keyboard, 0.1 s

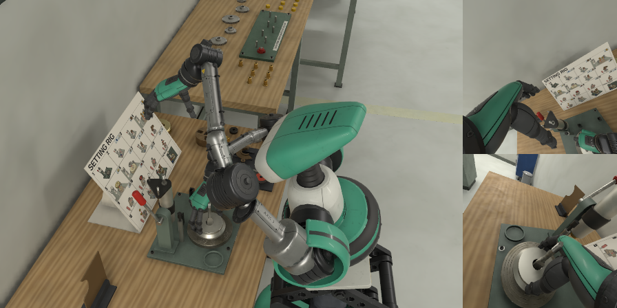R -63 1266 1063, 15 98 -14, -71 1 -71, 81, tips 15 -1 125, 23 95 126, 6 95 126, -10 43 56, -22 42 51. L -157 841 1093, 0 100 0, 99 0 -13, 96, tips 15 12 123, 21 -106 124, 4 -106 125, -13 -107 122, -28 -104 102. Base. Camera 1321, 1 67 74, 100 -1 0

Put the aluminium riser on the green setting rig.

R> z4 thumb -1 -2 0 index 0 3 0 middle 0 3 0
